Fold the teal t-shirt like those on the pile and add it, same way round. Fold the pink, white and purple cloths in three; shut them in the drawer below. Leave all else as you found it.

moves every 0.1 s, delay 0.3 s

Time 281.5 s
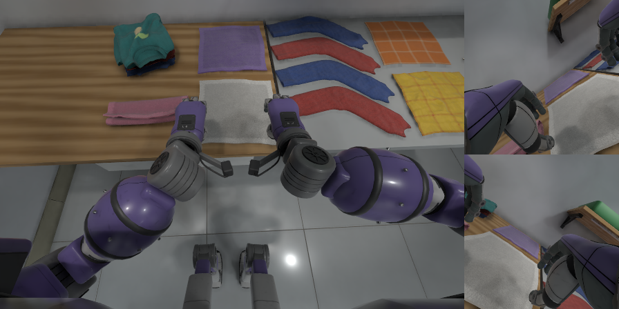C565 R526606319499589546498454589040t515520624i521575625m504575626r487575622e601576256 L482606318499589545501545411040t515480625i521426625m504426625r487425622e425599231 E500566

R500509498491501500500 L500509500491501500500
R499509498491501500500 L500509500491502499500
R499510499491501499500 L499509501491501500500
R499510499490501499500 L499510501490501500500
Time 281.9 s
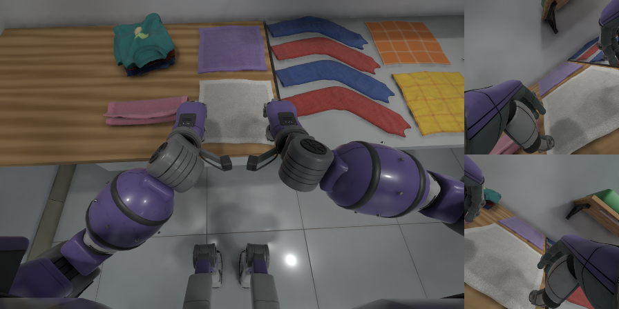C565 R526610318499594535499465594040t515520624i521575625m504575626r487575622e600576257 L482610318499594535501535406040t515480625i521426625m504426625r487425622e426599234 E500566

R500510499490501500500 L501510501490501500500
R500510500490501500500e497498508 L500510501490501500500
R500509500491501500500e496498508 L500509501491501500500
R500509501493501500500e496499505 L500509501493501500500
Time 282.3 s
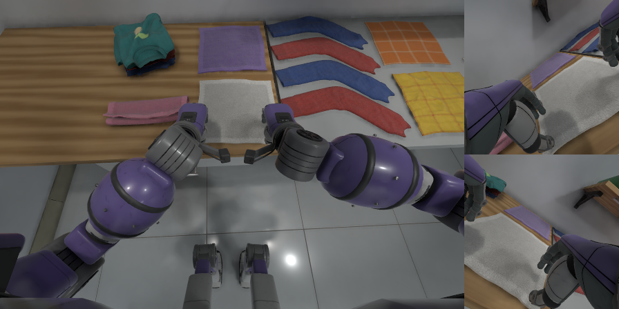C565 R526614317500597522501478597040t515519624i521575625m504575626r487575622e599577259 L482614317500598522499522402040t515480625i521426625m504426625r487425622e427599237 E500566

R500509501495501500500 L500509501495501500500
R500509500497501500500 L500509501
R500508500 L500508500
R500507500 L500507499
